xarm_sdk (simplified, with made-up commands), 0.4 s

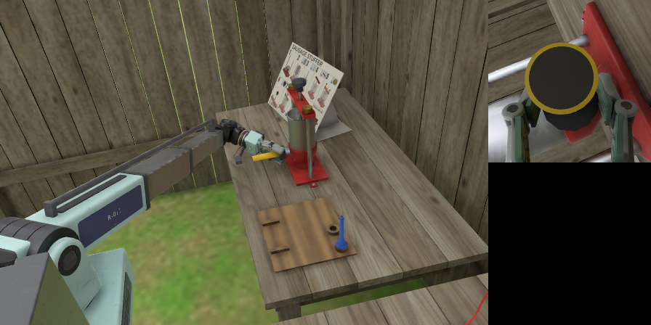R 659 -604 69, -65 -72 -25, 36 0 -93, 52. Base. Camera -570 -367 936, 82 -7 -57, -17 -98 -13
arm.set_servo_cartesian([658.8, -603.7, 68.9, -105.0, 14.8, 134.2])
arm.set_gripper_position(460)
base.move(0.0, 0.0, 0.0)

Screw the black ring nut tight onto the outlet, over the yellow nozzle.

arm.set_servo_cartesian([664.3, -604.1, 64.6, -149.4, 41.8, 111.8])
arm.set_gripper_position(375)
